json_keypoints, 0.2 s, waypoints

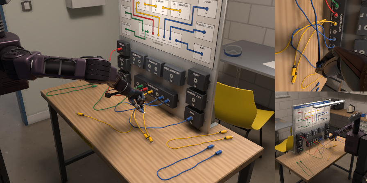R 537 -310 926, 10 -65 -75, 91 36 -20, 0, tips 13 32 104, 13 52 106, 6 38 52, -9 35 47, -18 35 43. Base. Camera -135 -1165 1568, 54 71 -45, 80 -61 0
{"arm": {"points": [524.7, -231.8, 1015.7, 527.2, -314.1, 927.7, 545.9, -306.7, 923.7], "thumb": [12.7, 32.2, 104.2], "index": [13.5, 52.5, 105.6], "middle": [5.7, 38.1, 52.3], "ring": [-8.6, 34.9, 47.1], "little": [-18.2, 34.8, 43.1]}, "base": [0.0, 0.0, 0.000]}

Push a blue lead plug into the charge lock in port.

{"arm": {"points": [492.9, -246.8, 1027.4, 516.4, -326.6, 940.3, 532.0, -314.6, 935.8], "thumb": [16.6, 55.3, 93.1], "index": [16.6, 28.9, 95.5], "ring": [-8.9, 34.2, 47.7], "little": [-17.9, 34.8, 43.0]}, "base": [0.2, 0.0, 0.000]}
